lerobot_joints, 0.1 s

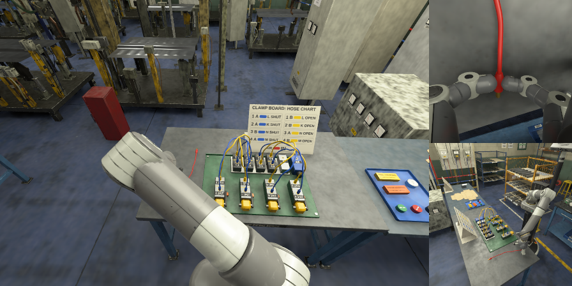R joints -48 59 -29 100 34 45 113, 535 235 6, -7 0 -100, -68 -73 5, 5, tips 0 -17 157, 30 111 167, 0 11 159, -30 108 170. Torso joints 893. Base. Head -13 45. Camera 19 139 904, 69 -16 -71, -22 -97 0
{"j1.pos": -47.9, "j2.pos": 58.6, "j3.pos": -28.8, "j4.pos": 99.6, "j5.pos": 34.1, "j6.pos": 44.7, "j7.pos": 113.1, "grip.pos": 3, "thumb_x.pos": 0.0, "thumb_y.pos": -17.1, "thumb_z.pos": 156.7, "index_x.pos": 30.3, "index_y.pos": 111.5, "index_z.pos": 167.4, "middle_x.pos": 0.0, "middle_y.pos": 11.0, "middle_z.pos": 158.9, "ring_x.pos": -30.3, "ring_y.pos": 108.2, "ring_z.pos": 170.1, "t1.pos": 892.9, "forward.pos": 0.0, "left.pos": 0.0, "turn_left.pos": 0.0, "pan.pos": -12.9, "tilt.pos": 45.2}

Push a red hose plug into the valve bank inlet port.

{"j1.pos": -48.7, "j2.pos": 55.9, "j3.pos": -29.9, "j4.pos": 101.0, "j5.pos": 33.1, "j6.pos": 45.5, "j7.pos": 113.1, "grip.pos": 0, "thumb_x.pos": 0.0, "thumb_y.pos": 0.1, "thumb_z.pos": 145.6, "index_x.pos": 30.3, "index_y.pos": 103.5, "index_z.pos": 172.4, "middle_x.pos": 0.0, "middle_y.pos": -17.1, "middle_z.pos": 139.7, "ring_x.pos": -30.3, "ring_y.pos": 108.1, "ring_z.pos": 170.1, "t1.pos": 892.8, "forward.pos": 0.0, "left.pos": 0.0, "turn_left.pos": 0.0, "pan.pos": -12.9, "tilt.pos": 45.2}
